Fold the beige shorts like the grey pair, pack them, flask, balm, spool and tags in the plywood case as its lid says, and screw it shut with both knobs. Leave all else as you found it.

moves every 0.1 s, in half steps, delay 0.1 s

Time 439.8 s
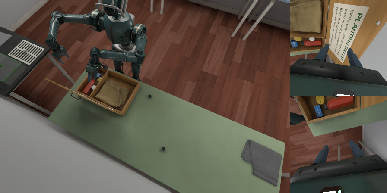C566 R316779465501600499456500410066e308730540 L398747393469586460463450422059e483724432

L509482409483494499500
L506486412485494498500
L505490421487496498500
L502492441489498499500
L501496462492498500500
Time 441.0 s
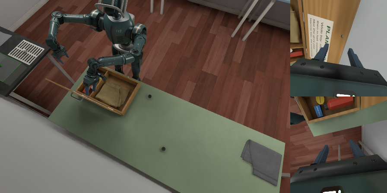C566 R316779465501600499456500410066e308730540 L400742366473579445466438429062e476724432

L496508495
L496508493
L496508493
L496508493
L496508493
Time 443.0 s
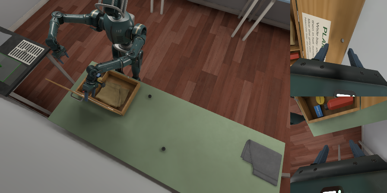C566 R316779465501600499456500410066e308730540 L396751359473579445466438429062e469729432

L498508494
L498510492
L498510492
L496508495
L496508495
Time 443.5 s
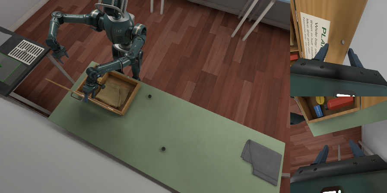C566 R316779465501600499456500410066e308730540 L396753357473579445466438429062e467730432

hold
L499502498
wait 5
B499500500
B498500500
hold
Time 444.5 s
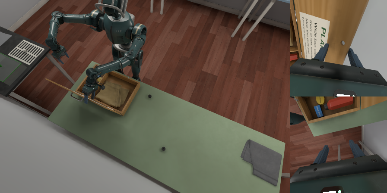C566 R316779465501600499456500410066e308730540 L395754357473579445466438429062e467731433

B498500500
B497500500
B497500500
L501500502 B497500500
B496500500
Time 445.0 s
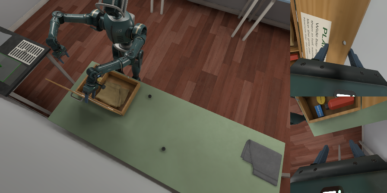C566 R317779466501600499456500410066e309730542 L396754358473579444466438429062e468731434

B496500500
B496500500
B496500500
B495500500
B495500500
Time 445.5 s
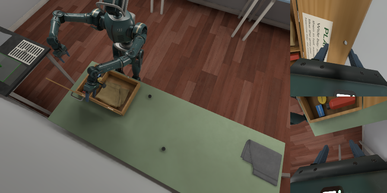C566 R318779468501600499456500410066e310730544 L397754360473579444466438429062e469731436

B495500500
B495500500
B495500500
B494500500
B494500500
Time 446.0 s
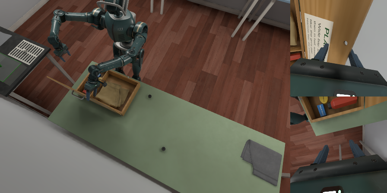C566 R319779471501600499456500410066e311730547 L398754362473579444466438429062e470731439

B495500500
B495500500
B495500500
B495500500
B495500500
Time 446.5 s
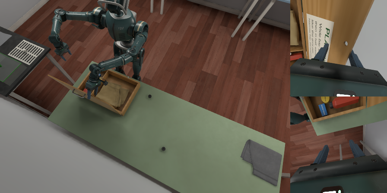C566 R320779474501600499456500410066e312730549 L400754365473579444466438429062e471731441

B495500500
B495501500
B496501500
B496500500
L500500500500498500500 B496499500
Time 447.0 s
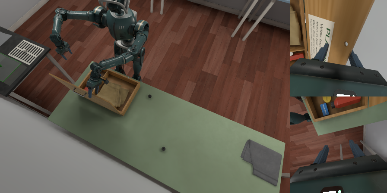C566 R321779476501600499456500410066e313730551 L401754368473579444466438429062e472731443

L500500500 B497500500
B497500500
B497500500
hold
B498500500
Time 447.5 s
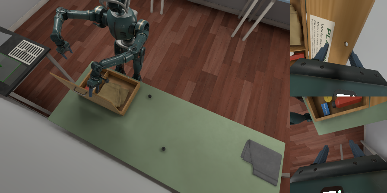C566 R322779478501600499456500410066e314730553 L402754369474579444466438429062e473731445

hold
hold
B499500500
hold
hold
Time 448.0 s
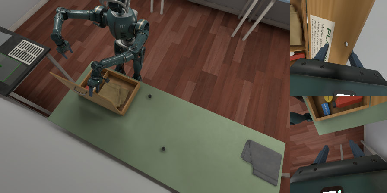C566 R322779478501600499456500410066e314730553 L402754370474579444466438429062e473731445

B498500500
B496500500
B494500500
B493500500
B492500500
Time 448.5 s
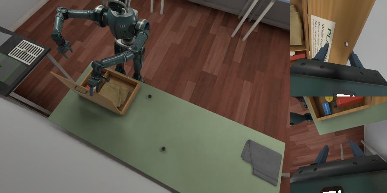C566 R323779480501600499456500410066e315730556 L403754371474579444466438429062e474731448

B492500500
B491501500
B490501500
B490500500
B490500500
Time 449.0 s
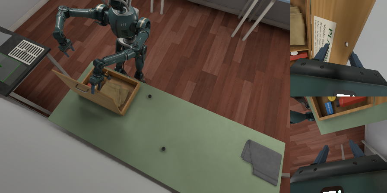C566 R326779484501600499456500410066e318730560 L405754376474579444466438429062e477731452

B490500500
B491500500
B492500500
B493500500
B494500500
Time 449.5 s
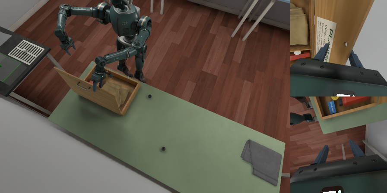C566 R328779489501600499456500410066e320730564 L407754380474579444466438429062e479731456

B495500500
B497500500
hold
B499500500
hold
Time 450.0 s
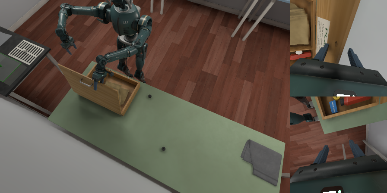C566 R328779491501600499456500410066e320730566 L408754382474579444466438429062e479731458

B498500500
B496500500
B495500500
B495500500
B494500500
